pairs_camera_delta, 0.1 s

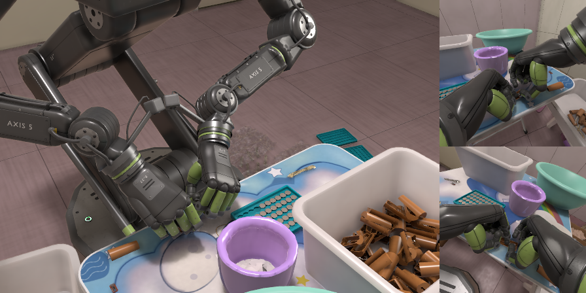R -61 130 852, 26 61 75, 69 42 -59, 6, tips 18 32 107, 18 62 108, 6 43 74, -10 40 66, -22 40 59. L -51 126 864, -43 90 11, -49 -33 81, 0, tips 21 -44 81, 17 -49 124, 6 -44 75, -10 -40 66, -22 -39 60. Camera 624, 0 -81 -59

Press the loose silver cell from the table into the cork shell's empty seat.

R: position x=-3 y=-2 z=-2 rotation rx=+0.1 ry=+0.0 rz=+0.0 grip=-6 thumb thumb_x=+0 thumb_y=+4 thumb_z=+0 index index_x=+1 index_y=-6 index_z=+0 middle middle_x=+0 middle_y=+1 middle_z=+0 ring ring_x=+0 ring_y=+0 ring_z=+0 little little_x=+0 little_y=+0 little_z=-1 | L: position x=+4 y=+10 z=+13 rotation rx=+1.4 ry=+0.0 rz=-0.8 thumb thumb_x=+0 thumb_y=+0 thumb_z=+0 index index_x=-1 index_y=-3 index_z=+1 middle middle_x=+0 middle_y=+0 middle_z=+0 ring ring_x=+0 ring_y=+0 ring_z=+0 little little_x=+0 little_y=+0 little_z=+1
